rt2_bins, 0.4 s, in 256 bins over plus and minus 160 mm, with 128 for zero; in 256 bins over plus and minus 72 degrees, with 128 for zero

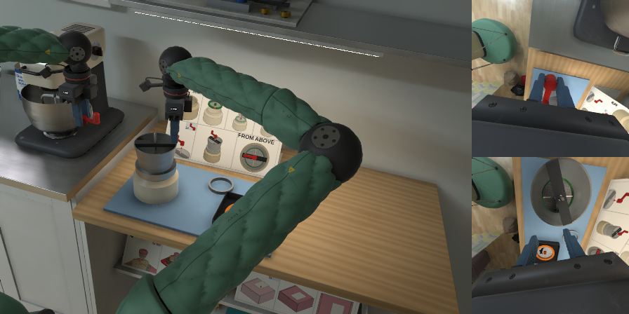R 726 -270 253, 0 1 -100, 100 8 0, 50. L 740 -5 260, 0 0 -100, 97 -25 0, 23. Camera -309 -424 872, 84 -2 -55, 4 -100 9

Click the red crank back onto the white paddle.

0 96 63 128 128 128 128 140 134 50 133 128 128 128 255
